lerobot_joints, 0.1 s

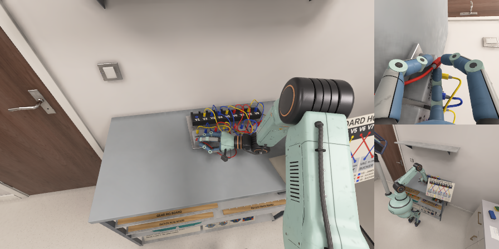R joints 17 48 108 89 77 -131, 498 87 915, 33 91 -26, 58 2 81, 17, tips 0 -16 147, 14 8 147, -14 9 147. Torso joints 274. Base. Camera 52 202 1523, 67 -7 -74, -10 -99 0
{"j1.pos": 17.1, "j2.pos": 47.6, "j3.pos": 108.5, "j4.pos": 89.4, "j5.pos": 76.9, "j6.pos": -130.7, "grip.pos": 12, "thumb_x.pos": 0.0, "thumb_y.pos": -15.9, "thumb_z.pos": 146.6, "index_x.pos": 14.3, "index_y.pos": 8.2, "index_z.pos": 146.6, "middle_x.pos": -14.1, "middle_y.pos": 8.8, "middle_z.pos": 147.0, "t1.pos": 273.7, "forward.pos": 0.0, "left.pos": 0.0, "turn_left.pos": 0.0}

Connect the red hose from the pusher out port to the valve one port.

{"j1.pos": 16.9, "j2.pos": 47.5, "j3.pos": 108.9, "j4.pos": 89.6, "j5.pos": 76.8, "j6.pos": -130.9, "grip.pos": 6, "thumb_x.pos": 0.0, "thumb_y.pos": -11.0, "thumb_z.pos": 146.6, "index_x.pos": 10.4, "index_y.pos": 6.2, "index_z.pos": 146.6, "middle_x.pos": -9.2, "middle_y.pos": 4.9, "middle_z.pos": 146.5, "t1.pos": 273.7, "forward.pos": 0.0, "left.pos": 0.0, "turn_left.pos": 0.0}
